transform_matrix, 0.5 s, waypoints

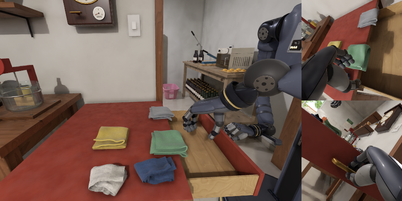R 318 -49 707, 79 2 -61, 61 2 79, 1, tips 15 37 124, 21 53 126, 4 54 124, -12 57 121, -28 53 109. L 556 180 918, 6 -7 -100, -64 76 -10, 44, tips 15 -17 124, 21 -77 125, 4 -76 125, -13 -77 122, -28 -79 109. Base. Camera 720 548 1161, -1 -94 -35, -100 2 -3
right matrix: -0.027 0.613 0.790 0.318 1.000 0.023 0.016 -0.049 -0.008 0.790 -0.613 0.707; gripper: 0.001; thumb: 0.015 0.037 0.124; index: 0.021 0.053 0.126; middle: 0.004 0.054 0.124; ring: -0.012 0.057 0.121; little: -0.028 0.053 0.109
left matrix: -0.767 -0.639 0.059 0.556 -0.641 0.764 -0.075 0.180 0.002 -0.095 -0.995 0.918; gripper: 0.044; thumb: 0.015 -0.017 0.124; index: 0.021 -0.077 0.125; middle: 0.004 -0.076 0.125; ring: -0.013 -0.077 0.122; little: -0.028 -0.079 0.109
base: 0.000 0.000 0.000

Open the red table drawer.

right matrix: -0.024 0.618 0.785 0.304 1.000 0.016 0.018 -0.050 -0.002 0.786 -0.619 0.707; gripper: 0.000; thumb: 0.019 0.071 0.107; index: 0.019 0.031 0.116; middle: 0.004 0.046 0.120; ring: -0.012 0.053 0.119; little: -0.027 0.050 0.108
left matrix: -0.771 -0.634 0.060 0.557 -0.637 0.767 -0.076 0.180 0.002 -0.097 -0.995 0.918; index: 0.021 -0.076 0.125; middle: 0.004 -0.077 0.125; ring: -0.013 -0.078 0.122
